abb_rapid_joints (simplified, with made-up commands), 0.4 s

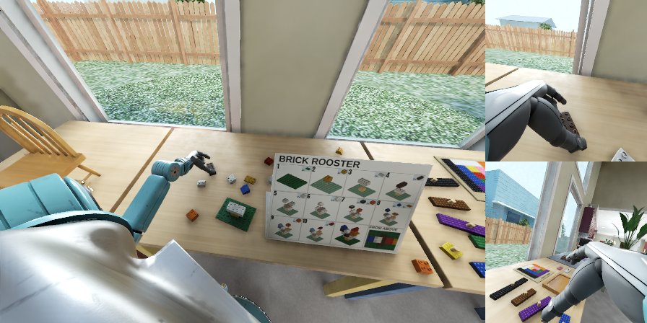R joints 32 3 15 117 -11 -65 36, 615 -383 274, 70 2 -71, 52 -69 50, 96, tips 15 -12 123, 21 106 124, 4 106 125. L joints -5 19 29 108 32 -46 50, 471 459 52, 59 -40 -70, -55 -83 1, 53, tips 15 0 124, 15 -92 126, 6 -44 74. Torso joints 251. Base. Head 36 46. Camera 156 47 585, 56 41 -72, 59 -81 0
T_ROB_R: MoveAbsJ [32.5,3.4,14.5,117.0,-11.3,-65.3,36.1], v10, fine, tool0;
T_ROB_R: g_MoveTo 96.0;
T_ROB_R: Set_thumb [15.0,-12.0,123.1];
T_ROB_R: Set_index [21.2,105.6,124.3];
T_ROB_R: Set_middle [4.1,106.3,125.3];
T_ROB_L: MoveAbsJ [-5.3,18.6,28.6,107.9,31.9,-46.4,50.0], v10, fine, tool0;
T_ROB_L: g_MoveTo 52.9;
T_ROB_L: Set_thumb [15.0,-0.2,124.3];
T_ROB_L: Set_index [15.1,-92.5,125.7];
T_ROB_L: Set_middle [6.0,-43.7,73.8];
Set_torso [251.4];
Set_base [0.0,0.0,0.0];
Set_head [36.0,46.1];

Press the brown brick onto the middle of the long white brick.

T_ROB_L: MoveAbsJ [-4.6,17.5,28.4,104.6,31.0,-42.8,49.2], v50, fine, tool0;
T_ROB_L: Set_thumb [15.1,-0.3,124.4];
T_ROB_L: Set_index [15.2,-92.6,125.7];
T_ROB_L: Set_middle [5.8,-44.0,73.9];
